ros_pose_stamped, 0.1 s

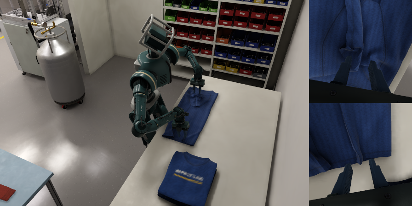R 347 -235 859, 18 -1 -98, 98 2 18, 35. L 289 279 875, 4 0 -100, -100 -1 -4, 35. Base. Camera 732 -1418 2156, -35 70 -63, 90 43 -3
right_pose: {position: {x: 0.3473, y: -0.2348, z: 0.8594}, orientation: {x: 0.697, y: 0.712, z: 0.058, w: 0.066}}
right_gripper: {position: 0.0348}
left_pose: {position: {x: 0.2891, y: 0.2794, z: 0.8748}, orientation: {x: -0.710, y: 0.704, z: -0.015, w: 0.013}}
left_gripper: {position: 0.0351}
base: {forward: 0.0000, left: 0.0000, turn_left: 0.000}

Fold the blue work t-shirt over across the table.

right_pose: {position: {x: 0.3491, y: -0.2345, z: 0.8745}, orientation: {x: 0.702, y: 0.711, z: 0.033, w: 0.041}}
left_pose: {position: {x: 0.2934, y: 0.2794, z: 0.8888}, orientation: {x: -0.710, y: 0.704, z: -0.007, w: 0.008}}
base: {forward: -0.0001, left: 0.0000, turn_left: 0.000}
